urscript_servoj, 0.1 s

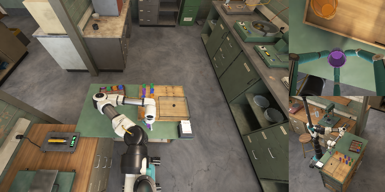R joints 76 38 119 142 -67 -87 8, -54 -406 46, 0 0 -100, -98 20 0, 41, tips 0 -26 199, 24 14 199, -24 14 200. Torso joints 467. Base. Head -88 58. Camera -22 -79 1079, 2 -52 -85, -100 -3 0
servoj([1.3241, 0.6567, 2.0837, 2.4834, -1.1641, -1.5149, 0.1443])
rq_move(195)
set_thumb([0.000, -0.026, 0.199])
set_index([0.024, 0.014, 0.199])
set_middle([-0.024, 0.014, 0.200])
set_torso([0.467])
set_base([0.000, 0.000, 0.0000])
set_head([-1.5372, 1.0130])

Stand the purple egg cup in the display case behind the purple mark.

servoj([1.3259, 0.6563, 2.0730, 2.4869, -1.1723, -1.5204, 0.1441])
rq_move(221)
set_thumb([0.000, -0.011, 0.195])
set_index([0.003, 0.002, 0.192])
set_middle([-0.002, 0.002, 0.192])
set_base([0.000, 0.000, 0.0002])
set_head([-1.5362, 1.0130])
